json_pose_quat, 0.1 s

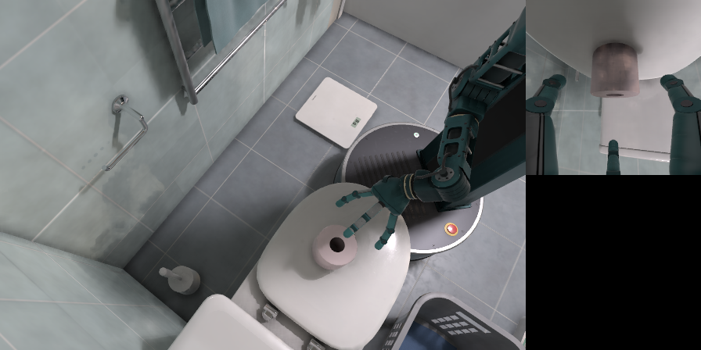R 358 192 126, 70 40 -59, -18 90 40, 148, tips 0 -84 153, 73 42 153, -73 42 153. Camera 632 354 988, -6 -37 -93, -99 16 1
{"arm": {"position": [0.358, 0.192, 0.126], "rotation": [0.393, 0.001, 0.891, 0.227], "gripper": 0.148, "thumb": [0.000, -0.084, 0.153], "index": [0.073, 0.042, 0.153], "middle": [-0.073, 0.042, 0.153]}}

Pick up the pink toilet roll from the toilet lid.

{"arm": {"position": [0.365, 0.197, 0.119], "rotation": [0.396, 0.001, 0.889, 0.229]}}
